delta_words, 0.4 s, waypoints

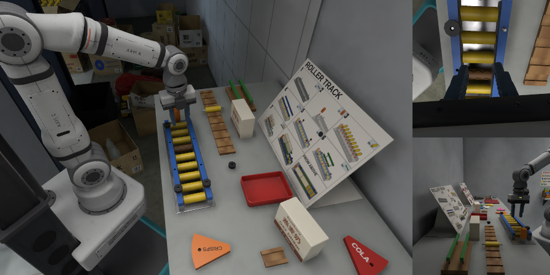R -95 568 682, 1 100 0, 94 -1 34, 38. Base. Camera 683, -1 69 72, 100 1 0

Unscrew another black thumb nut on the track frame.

R left 54 down 12 away 37 cw 26 tipleft 1 B500500500
